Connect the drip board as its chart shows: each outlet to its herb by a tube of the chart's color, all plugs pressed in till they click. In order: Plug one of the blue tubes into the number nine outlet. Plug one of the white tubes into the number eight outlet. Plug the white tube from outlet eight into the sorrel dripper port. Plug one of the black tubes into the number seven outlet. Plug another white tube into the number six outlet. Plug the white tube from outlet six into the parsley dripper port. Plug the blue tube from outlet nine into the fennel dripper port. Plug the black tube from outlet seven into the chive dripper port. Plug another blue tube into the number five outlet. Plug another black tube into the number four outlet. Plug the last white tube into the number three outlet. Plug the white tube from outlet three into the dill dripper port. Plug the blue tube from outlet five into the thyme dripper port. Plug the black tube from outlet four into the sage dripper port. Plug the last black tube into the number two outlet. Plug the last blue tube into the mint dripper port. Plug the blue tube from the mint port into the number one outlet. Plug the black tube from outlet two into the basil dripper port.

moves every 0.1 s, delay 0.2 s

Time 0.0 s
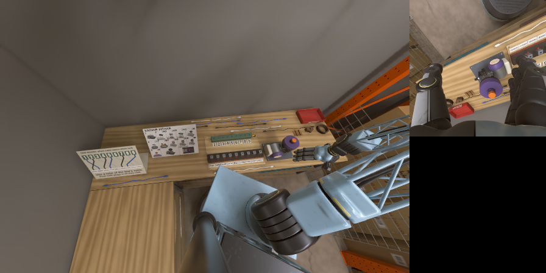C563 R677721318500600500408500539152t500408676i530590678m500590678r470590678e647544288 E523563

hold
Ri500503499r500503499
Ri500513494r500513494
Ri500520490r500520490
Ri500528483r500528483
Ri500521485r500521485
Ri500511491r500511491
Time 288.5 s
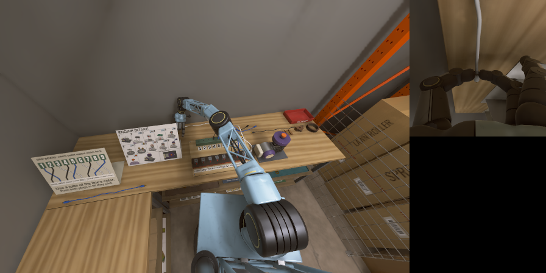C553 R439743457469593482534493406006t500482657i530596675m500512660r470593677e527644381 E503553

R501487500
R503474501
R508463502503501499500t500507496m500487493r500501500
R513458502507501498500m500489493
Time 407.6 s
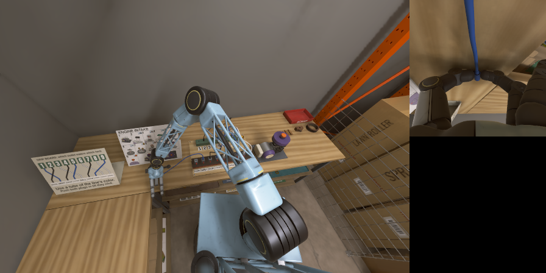C553 R410751339470593480540494409010t500481657i530624658m500515660r470625657e501596368 E503553

Ri500493505m500478486r500492506
Rt500514494i500495504m500477486r500492506
R501502498i500495504r500492506
R500500499i500493504r500492505
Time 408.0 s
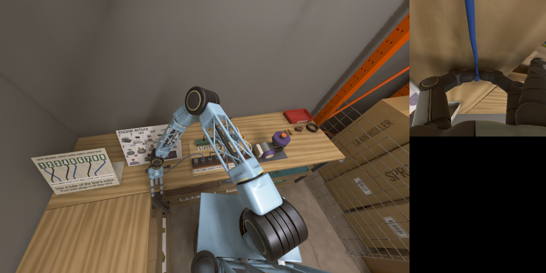C553 R410752338470593480540493409007t500482655i530613666m500512659r470616664e501596368 E503553

R499496499i500496502r500492505
R499490499i500496502m500477485r500492505e503493499
R500484499t500511494i500493504m500480487r500492505
R501479499t500508497i500492505m500485491r500492505
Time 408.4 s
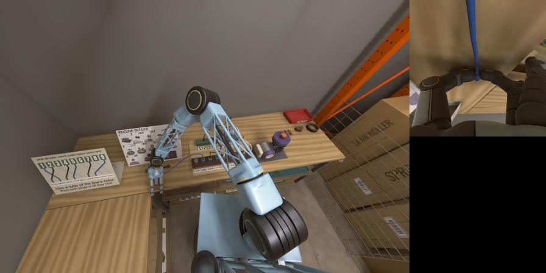C553 R410751338470593479540493409006t500483656i530607670m500512660r470607670e501596369 E503553

R501480500t500505498i500492505m500489494r500493504
R500489501i500496502r500496502
R500497500i500499500r500499500
hold
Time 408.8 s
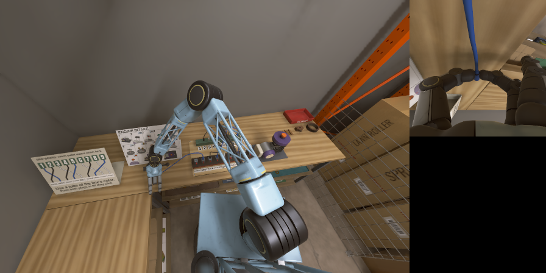C553 R410742338470593480540493409007t500482656i530599675m500512660r470598676e504590368 E503553

Ri500499500r500500499
Rr500499500
R500495500i500498501r500498501
R502482500i500498501
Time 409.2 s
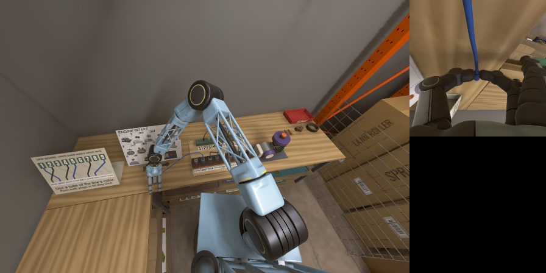C553 R410742338470593479540493409007t500482657i530597675m500512660r470596676e504590368 E503553

R507469502
R515459506501500499500
R521455507503499498500t500507497m500487493
R525456508507497495500t500509496m500485491e520456487
